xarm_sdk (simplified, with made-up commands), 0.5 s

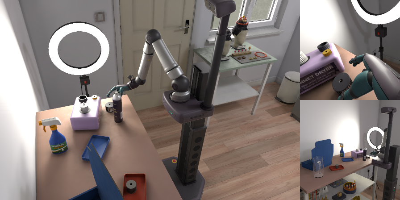R 445 -279 1079, 68 46 -58, 56 -83 0, 94, tips 15 -8 124, 24 102 125, 6 101 125, -10 41 66, -21 39 59. Base. Camera 736 1144 2120, -30 -75 -59, -93 36 2
arm.set_servo_cartesian([444.6, -279.0, 1079.2, 179.5, -54.8, 34.6])
arm.set_gripper_position(836)
arm.move_thumb(14.8, -8.0, 124.3)
arm.move_index(23.8, 101.6, 125.5)
arm.move_middle(6.2, 101.2, 125.4)
arm.move_ring(-9.7, 40.5, 65.6)
arm.move_little(-21.0, 38.9, 59.4)
base.move(0.0, 0.0, 0.0)

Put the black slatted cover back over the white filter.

arm.set_servo_cartesian([462.6, -266.2, 1049.8, 179.6, -54.8, 34.6])
arm.set_gripper_position(709)
arm.move_thumb(15.0, 0.2, 124.6)
arm.move_index(23.7, 93.0, 125.7)
arm.move_middle(6.2, 93.5, 125.4)
arm.move_ring(-9.8, 40.5, 65.7)
arm.move_little(-21.6, 39.0, 58.9)
base.move(0.1, -0.1, 0.0)
